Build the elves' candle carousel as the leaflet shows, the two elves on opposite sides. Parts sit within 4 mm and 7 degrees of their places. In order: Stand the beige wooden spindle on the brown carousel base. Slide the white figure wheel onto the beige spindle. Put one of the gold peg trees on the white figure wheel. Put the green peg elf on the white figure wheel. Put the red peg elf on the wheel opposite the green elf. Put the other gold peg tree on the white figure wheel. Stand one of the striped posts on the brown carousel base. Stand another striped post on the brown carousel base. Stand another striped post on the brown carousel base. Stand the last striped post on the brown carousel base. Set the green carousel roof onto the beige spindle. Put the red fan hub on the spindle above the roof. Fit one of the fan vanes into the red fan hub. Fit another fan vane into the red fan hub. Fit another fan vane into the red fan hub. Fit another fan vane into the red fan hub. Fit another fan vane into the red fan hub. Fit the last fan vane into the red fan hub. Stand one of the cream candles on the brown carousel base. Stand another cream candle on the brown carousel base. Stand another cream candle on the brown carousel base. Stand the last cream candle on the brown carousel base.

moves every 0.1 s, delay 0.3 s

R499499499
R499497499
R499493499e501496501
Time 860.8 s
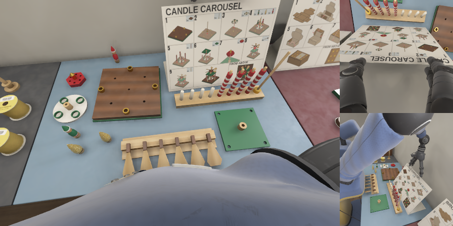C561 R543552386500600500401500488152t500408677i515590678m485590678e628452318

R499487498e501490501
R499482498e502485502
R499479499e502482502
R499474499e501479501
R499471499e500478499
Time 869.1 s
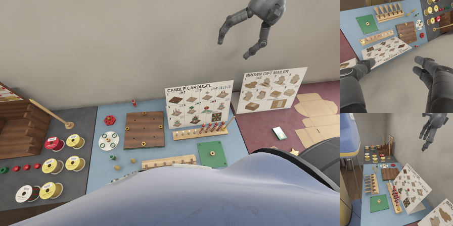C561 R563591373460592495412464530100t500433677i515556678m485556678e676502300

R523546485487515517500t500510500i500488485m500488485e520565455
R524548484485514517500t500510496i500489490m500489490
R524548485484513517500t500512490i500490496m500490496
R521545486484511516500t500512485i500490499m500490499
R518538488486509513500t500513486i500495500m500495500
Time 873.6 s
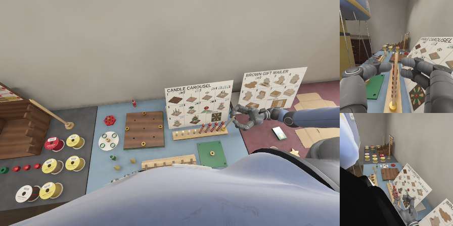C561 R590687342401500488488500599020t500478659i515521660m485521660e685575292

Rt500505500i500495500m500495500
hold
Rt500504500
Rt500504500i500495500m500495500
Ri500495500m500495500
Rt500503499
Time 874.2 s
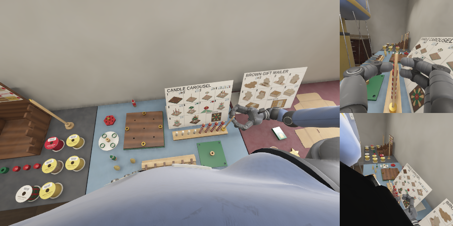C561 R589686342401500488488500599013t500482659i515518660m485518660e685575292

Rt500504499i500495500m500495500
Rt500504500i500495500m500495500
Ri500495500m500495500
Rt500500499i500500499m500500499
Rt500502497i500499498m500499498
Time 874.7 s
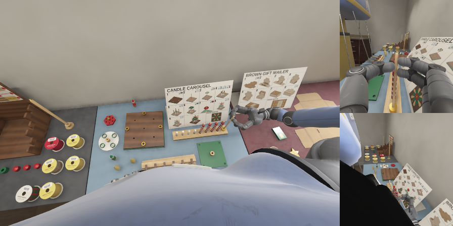C561 R589686342401500488488500599002t500486658i515511660m485511660e685575292

Rt500503497i500498498m500498498
hold
hold
Ri500497499
Rt500504498
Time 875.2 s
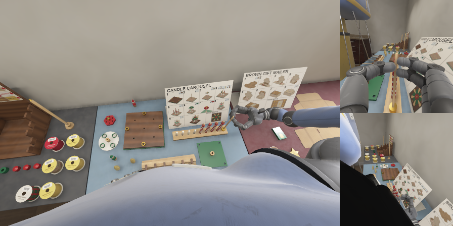C561 R589686342401501488488500599001t500487658i515510660m485510660e685575292

R499495498m500497499
R499490498
R499487499
R499487499
R498489499
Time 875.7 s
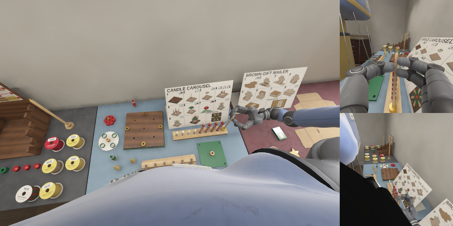C561 R589685342401500488488500599001t500487658i515510660m485510660e685574292

hold
hold
hold
hold
hold
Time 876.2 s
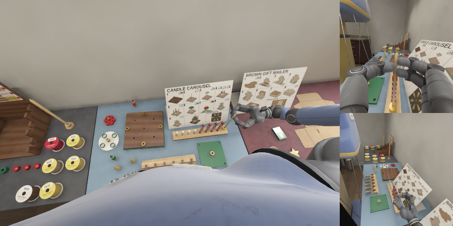C561 R589681342401501488488500599001t500487659i515510660m485510660e686571289

R498496498
hold
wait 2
R494495491498500497500
R486493482495501494500e507487485
R472491476494502493500e509488478
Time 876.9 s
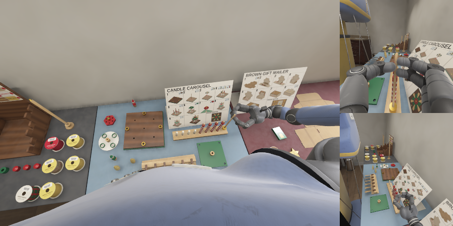C561 R589681342401501488488500599001t500487659i515510660m485510660e686570289

R459491474493503494500
R451492479494504495500
R448494485496505497500
R446495489498507499500
R446496491499508499500
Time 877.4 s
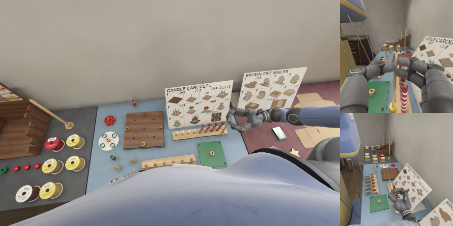C561 R577678333401508491492510599001t500487659i515510660m485510660e689566282

R446496493499509500500e493514516
R444496494500510501500
R445497497500510500500
R445498498500511500500
R445498499501511501500e483533523
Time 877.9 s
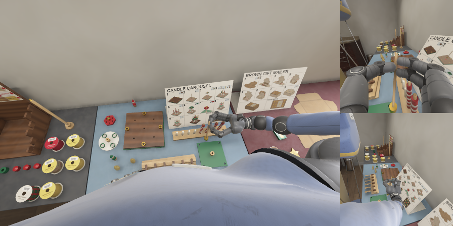C561 R549676328401510503504515599001t500487659i515510660m485510660e687571286

R445499501502511501500e478537527
R444499503502511501500e474541528
R444500505503510501500
R444500507503508501500
R445501508503507501500e463545525
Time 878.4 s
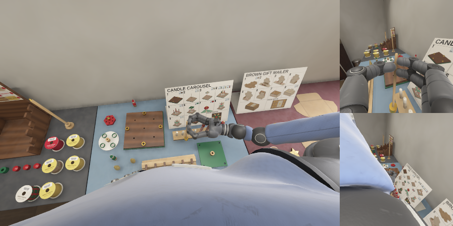C561 R522675328402509520521514597001t500487659i515510660m485510660e679587299

R445502510503506502500e461544525
R445502512504505502500e459542523
R447504514505504501500e458538521
R448504516505503501500e457534521
R451506515505502501500e459530519
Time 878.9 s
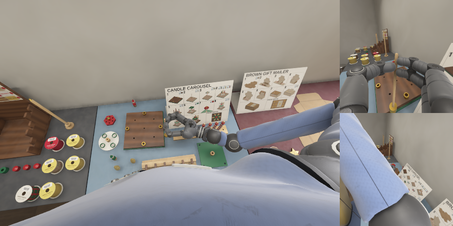C561 R491676334406505535535510593001t500487659i515510660m485510660e661611313

R455506515505502501500e461526517
R464505512504501500500
R474503509
R487501505501501500500
hold
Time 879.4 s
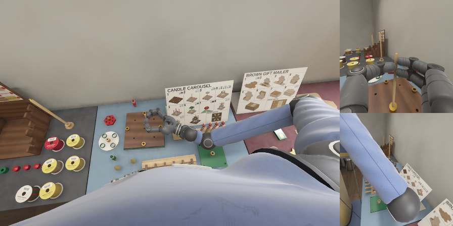C561 R465679342408499539539502592001t500487659i515510660m485510660e638629324

R499499498
hold
hold
hold
R499500499
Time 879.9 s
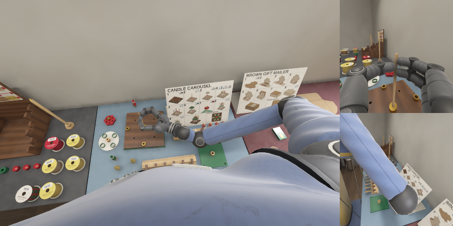C561 R458680345408498539539500592001t500487659i515510660m485510660e632633326

hold
hold
R499499499
hold
hold
R498500499
R497500499
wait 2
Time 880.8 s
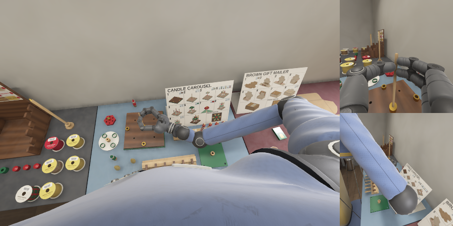C561 R458680345408498540540500592001t500487659i515510660m485510660e632633326

hold
R499503499
R499505499
R499504499
hold
hold
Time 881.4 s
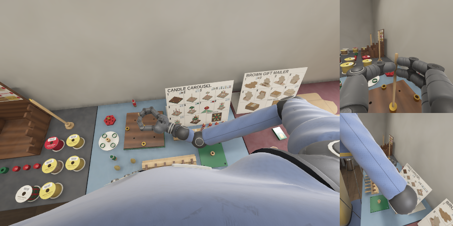C561 R457681345408498540540500592001t500487659i515510660m485510660e631634326

hold
hold
R500502499
R500506499
R499508499e498501501
R499508499
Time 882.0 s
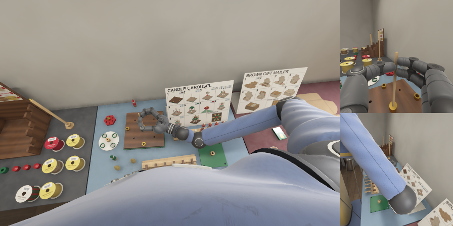C561 R457682345408498540540500592001t500487659i515510660m485510660e631635326

hold
hold
hold
Rt500503499m500498499
Rt500497504i500503503m500504503
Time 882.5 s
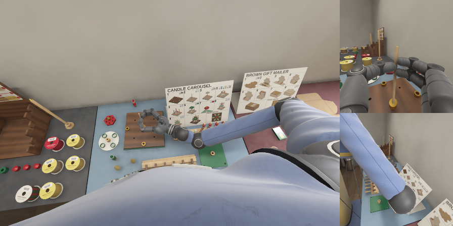C561 R457686345408498540540500592001t500487659i515510660m485510660e630635326

Rt500473518i500530519m500530519
Rt500442523i500559523m500559523
Rt500432514i500572513m500572513
Rt500449502i500552501
Rt500474496i500528495m500528495
Rt500487496i500512496m500511496
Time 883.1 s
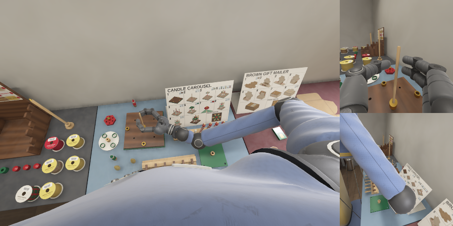C561 R457686345408498540540500592049t500463676i515535678m485535678e630636326

Rm500505498
Rt500495498i500503499
hold
Rt500499500
Rt500501500
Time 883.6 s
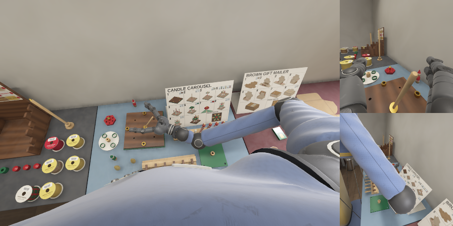C561 R457686345408498540540500592152t500409677i515590678m485589678e630636326

hold
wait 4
R504500498500500503500t500505500i500495500m500495500
R510499497501500506500t500513500i500488500m500488500
R514499497501500507500i500488500m500488500
R516499497500500508500t500510500i500489500m500489500
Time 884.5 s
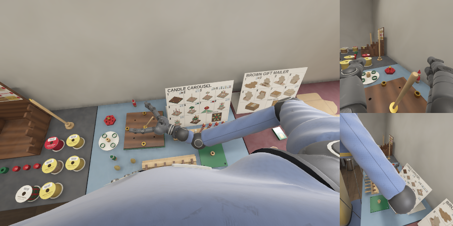C561 R457686345408498540540500592152t500408676i515591678m485590678e630636326

R516500496500500509500t500507500i500489500m500489500e506505489
R515499497501500509500t500506500i500489500m500488500
R514499497501500509500t500506500i500489500m500489500
R515499497501500509500t500506500i500489500m500489500
R514498497501500508500t500507500i500489500m500488500
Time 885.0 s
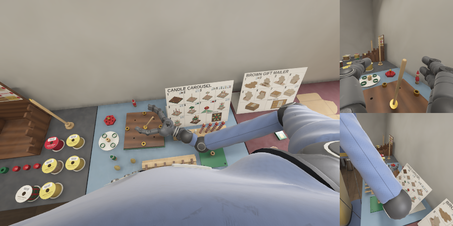C561 R465686344409486539539505592128t500423677i515575678m485574678e633638320

R511499497500500507500t500508500i500489500m500488500
R506499498t500509500i500489500m500488500
Rt500509500i500488500m500488497
Rt500509500i500488495m500488492
Rt500509499i500488489m500488486
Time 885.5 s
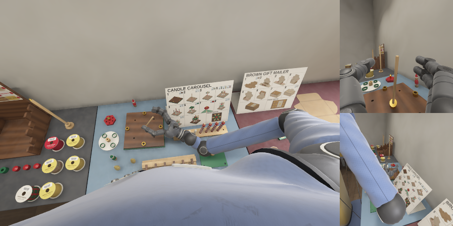C561 R473685343412472539537510592101t500433677i515558678m485556678e635641314

Rt500509500i500487483m500488485
Rt500509498i500489486m500489489
Rt500512491i500490492m500490495
Rt500512486i500490497m500491498
Rt500512484i500494499m500495499
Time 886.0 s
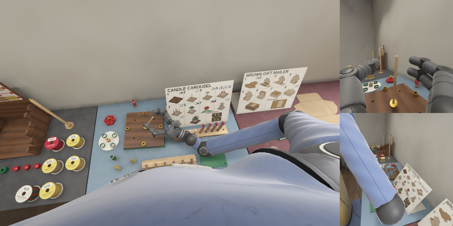C561 R474685343413471539537511592068t500447676i515538668m485537665e635642313

Rt500511490i500495500m500495500
Rt500509495i500495500m500496500
Rt500507499
Rt500505500
Rt500506500m500499500
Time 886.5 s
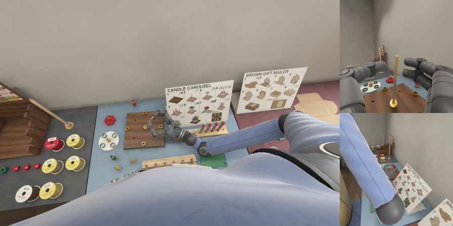C561 R474685343413471539537511592038t500465660i515526660m485525660e635642313

Rt500503500
Rt500501500
Rt500501499i500498499m500498499
Rt500502500i500499500m500499500
Rt500502500
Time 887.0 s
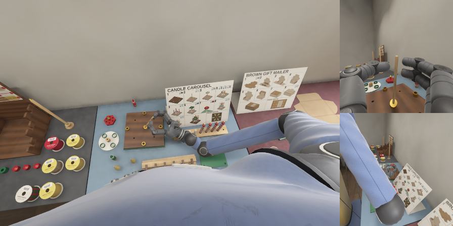C561 R474685343413471539537511592025t500474659i515522660m485522660e635642313

Rt500502500
Rt500501500i500501500
hold
Rt500505500i500495500m500495500
Ri500495500
hold
Rt500504500i500495500m500495500
Ri500495500m500495500
Rt500503500i500495500
Rt500504500i500495500m500495500
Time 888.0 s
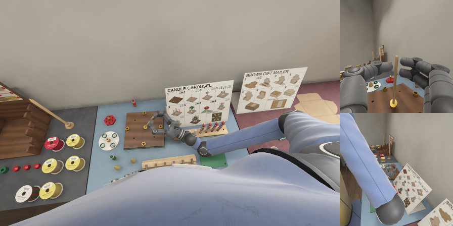C561 R474685343413471539537511592013t500481658i515517660m485517660e635642313

Rt500504500i500495500m500495500
Rt500499500i500499500m500495500
Rt500501499i500499499m500500499
Rt500503497i500498498m500499498
Rt500505497
Ri500497499m500498499
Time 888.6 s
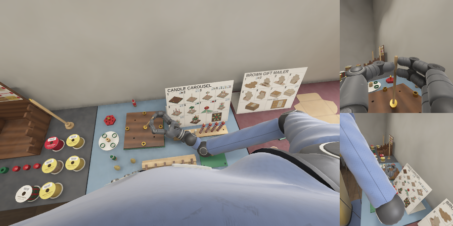C561 R474685343413471539537511592003t500485660i515511661m485510661e635642313

hold
Rt500503499
hold
R498499499m500497499
R495497499500500498500t500503499i500497498
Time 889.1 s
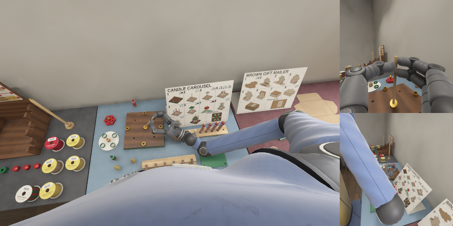C561 R474685343413471539537511592002t500486658i515511660m485510659e635642313

R492496500500500496500e500493509
R490495501500500494500
R489495500500500494500
R489495500500500494500m500497499
R489495500500500494500
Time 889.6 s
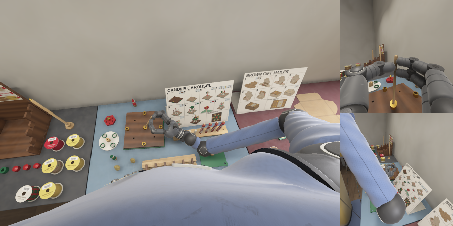C561 R472684343412473539538510592001t500486658i515510660m485510660e635641315

R489496501500500494500
R488496501499500494500
R488497500499500494500
R489497500500500494500e498493510
R489497500500500494500e497492511
